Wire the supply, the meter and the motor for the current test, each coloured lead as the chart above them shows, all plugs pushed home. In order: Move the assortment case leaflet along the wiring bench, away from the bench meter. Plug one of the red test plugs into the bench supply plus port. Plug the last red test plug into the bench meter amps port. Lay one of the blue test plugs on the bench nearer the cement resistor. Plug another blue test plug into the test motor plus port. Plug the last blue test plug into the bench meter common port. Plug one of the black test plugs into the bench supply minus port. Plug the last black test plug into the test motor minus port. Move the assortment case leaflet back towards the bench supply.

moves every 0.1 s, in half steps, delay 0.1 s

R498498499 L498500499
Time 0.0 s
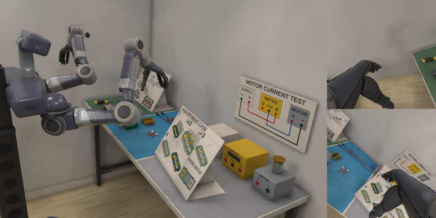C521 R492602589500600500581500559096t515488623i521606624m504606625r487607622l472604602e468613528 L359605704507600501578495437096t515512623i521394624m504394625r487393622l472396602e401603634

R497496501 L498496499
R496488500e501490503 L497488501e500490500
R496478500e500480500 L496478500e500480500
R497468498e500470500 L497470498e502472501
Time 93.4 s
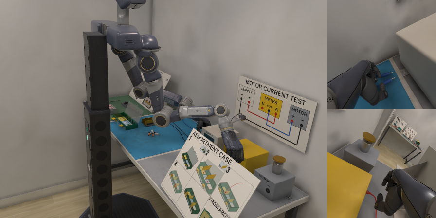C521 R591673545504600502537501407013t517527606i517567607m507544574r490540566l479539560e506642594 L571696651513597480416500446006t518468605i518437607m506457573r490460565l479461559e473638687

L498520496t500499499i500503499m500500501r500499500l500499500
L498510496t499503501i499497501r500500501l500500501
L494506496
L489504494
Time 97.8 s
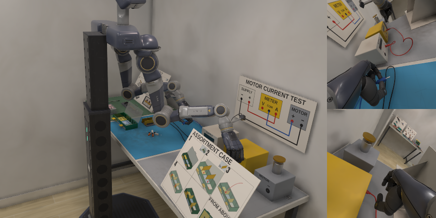C521 R591673545504600502537501407013t517527606i517567607m507544574r490540566l479539560e506642594 L536676645495600495426500567000t518464605i519444607m506455563r490457556l478458551e451644694

L445526497506562493500
L454536498504556494500
L469540498503544497500t502482489i504517489e499500509
L483538501503530497500t502486492i503513492m500499499r500499499e507498510
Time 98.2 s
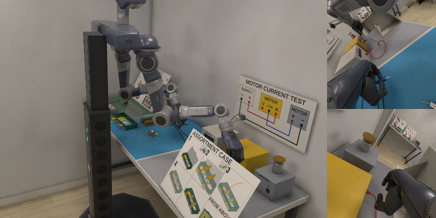C521 R591673545504600502537501407013t517527606i517567607m507544574r490540566l479539560e506642594 L527683644499600500459500591000t518464605i519444607m506455563r490457556l478458551e448645694

L493544503501516497500t501491495i502509495l500499499
L496552500500506500500t501492496i502508496
L498548501
L498536501i501508496m500500501l501501501
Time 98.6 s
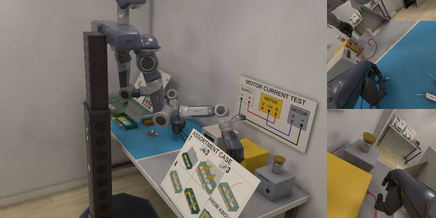C521 R591673545504600502537500407013t517527606i517567607m507544574r490540566l479539560e506642594 L526694645499600500466499594001t518465606i520444607m506454562r490456555l478457550e448645694

L498526501r500500501
L496520502
L498516501
L498512501
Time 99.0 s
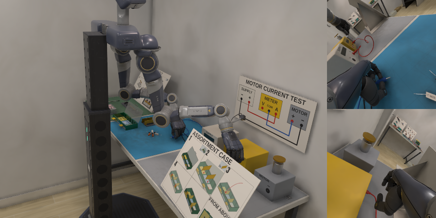C521 R591673545504600502537500407013t517527606i517567607m507544574r490540566l479539560e506642594 L526699645499600500466499594001t518465606i519444608m506454563r490456556l478458551e448645694

L498506501
L498504501
hold
hold
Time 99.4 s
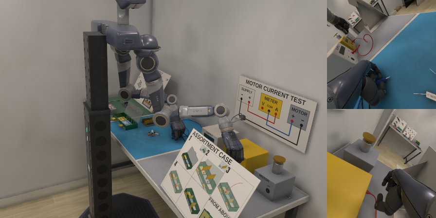C521 R591673545504600502537500407013t517527606i517567607m507544574r490540566l479539560e506642594 L526700645499600500466499594001t518465606i519444607m506454563r490456556l478458551e448645694

Lt501493497i501506497
Lt500498499i500502499
Lt500501500i500499500
Lt500502500i500498500
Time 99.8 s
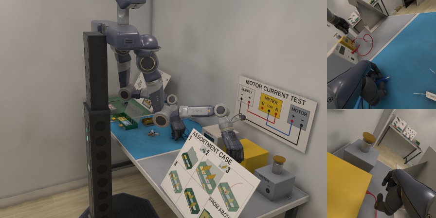C521 R591673545504600502537500407013t517527606i517567607m507544574r490540566l479539560e506642594 L526701645499600500466499594002t518465606i519443608m506454563r490456556l478458551e448645694

Lt500503500i500497499
Lt500504500i500496499
Lt500507501i499492500m500501505r500502503l500502504
Lt499504501i498494501m500501506r500501503l500501503
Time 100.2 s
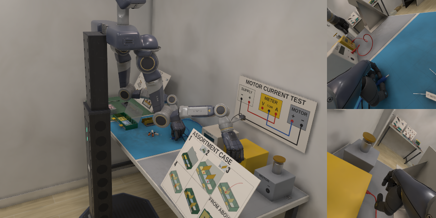C521 R591673545504600502537500407013t517527606i517567607m507544574r490540566l479539560e506642594 L526701645499600500466499594009t518470606i519437607m506455564r490457557l478459552e448645694

Lt499502500m500500506r500501505l501502506
Li499499500m500500506r500501503l501501504
Lm500501505r500503504l500500503
Lm500501504r500502504l500500502
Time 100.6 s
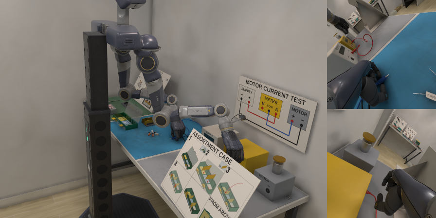C521 R591673545504600502537500407013t517527606i517567607m507544574r490540566l479539560e506642594 L526701645499600500466499594013t517472606i517434608m506456572r490459562l479461557e448645694

hold
hold
L498498501r500499501l501500501
L498490501
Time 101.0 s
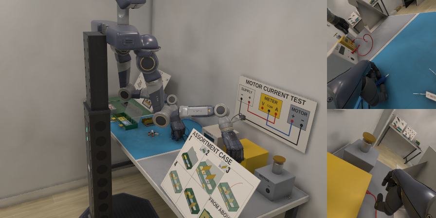C521 R591673545504600502537500407013t517527606i517567607m507544574r490540566l479539560e506642594 L526701645499600500466499594012t517472606i517433608m506456574r490460565l479461559e448645694

L496478502
L496462502
L498450501
L498444501
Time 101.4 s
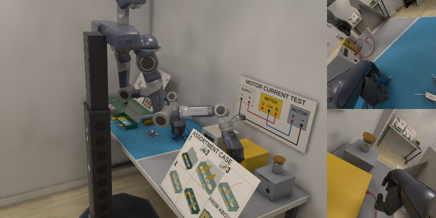C521 R591673545504600502537500407013t517527606i517567607m507544574r490540566l479539560e506642594 L526693645500600500466500594012t517472606i517433608m506456574r490460566l479461559e448645694

L498448501
L498468501
hold
hold
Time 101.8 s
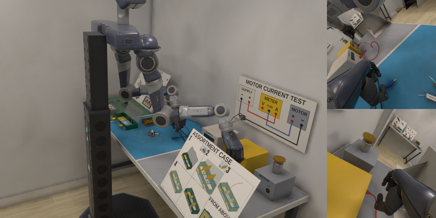C521 R591673545504600502537500407013t517527606i517567607m507544574r490540566l479539560e506642594 L526686645499600500466499594012t517472606i517433608m506456574r490460566l479461559e448645694

hold
L510468502
L527440508500494500500
L549440514496472500500
L569452519491448499500
